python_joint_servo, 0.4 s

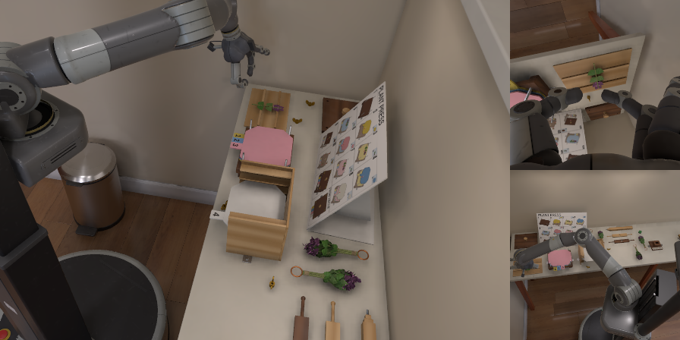R joints 42 75 63 79 110 -76 -132, 775 -158 134, 24 -27 -93, 96 23 18, 30, tips 0 -33 158, 30 125 157, 0 21 160, -30 125 157. Torso joints 856. Base. Camera -351 -797 1006, 62 32 -71, 53 -85 9
arm.servo_j([0.733, 1.304, 1.098, 1.370, 1.921, -1.329, -2.307])
arm.gripper.move(0.030)
arm.move_thumb(0.000, -0.033, 0.158)
arm.move_index(0.030, 0.125, 0.157)
arm.move_middle(0.000, 0.021, 0.160)
arm.move_ring(-0.030, 0.125, 0.157)
torso.move(0.856)
base.move(0.000, 0.000, 0.000)

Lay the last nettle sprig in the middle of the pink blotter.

arm.servo_j([0.668, 1.377, 1.107, 1.191, 1.967, -1.412, -2.623])
arm.gripper.move(0.018)
arm.move_thumb(0.000, -0.023, 0.158)
arm.move_index(0.030, 0.124, 0.157)
arm.move_middle(0.000, 0.019, 0.160)
